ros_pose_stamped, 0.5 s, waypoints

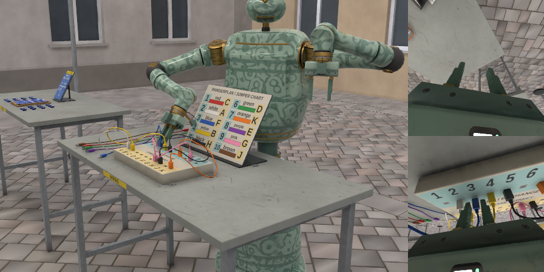R 476 -248 923, 55 -19 -81, 33 94 0, 22. L 372 378 1145, 16 5 -99, -35 94 -1, 50. Base. Camera 1866 925 1395, -80 -55 -24, -57 82 -1
right_pose: {position: {x: 0.4764, y: -0.2477, z: 0.9234}, orientation: {x: 0.161, y: 0.938, z: -0.051, w: 0.303}}
right_gripper: {position: 0.0218}
left_pose: {position: {x: 0.3724, y: 0.3783, z: 1.1454}, orientation: {x: -0.177, y: 0.981, z: 0.012, w: 0.082}}
left_gripper: {position: 0.0502}
base: {forward: 0.0000, left: 0.0000, turn_left: 0.000}

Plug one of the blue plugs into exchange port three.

right_pose: {position: {x: 0.4777, y: -0.2480, z: 0.9164}, orientation: {x: 0.161, y: 0.938, z: -0.051, w: 0.303}}
right_gripper: {position: 0.0000}
left_pose: {position: {x: 0.3722, y: 0.3782, z: 1.1452}, orientation: {x: -0.177, y: 0.980, z: 0.013, w: 0.084}}
base: {forward: 0.0000, left: 0.0000, turn_left: 0.001}
